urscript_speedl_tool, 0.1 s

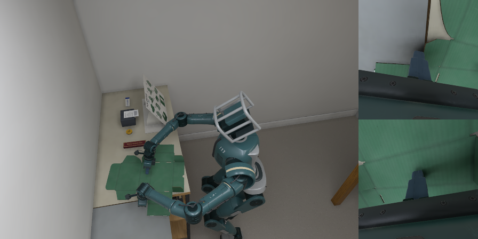R -268 1448 984, -18 95 -25, 3 26 97, 0. L -276 1433 770, -18 96 21, 2 -21 98, 0. Base. Camera 1464, -3 70 71, 100 4 0

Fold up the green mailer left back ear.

speedl(in_tool([0.000, 0.000, 0.000, 0.00, 0.00, 0.00]), a=5) # right
rq_move(255) # right
speedl(in_tool([0.001, 0.070, -0.026, -0.48, -0.03, -0.09]), a=5) # left
rq_move(255) # left
set_base([0.000, 0.000, 0.00])
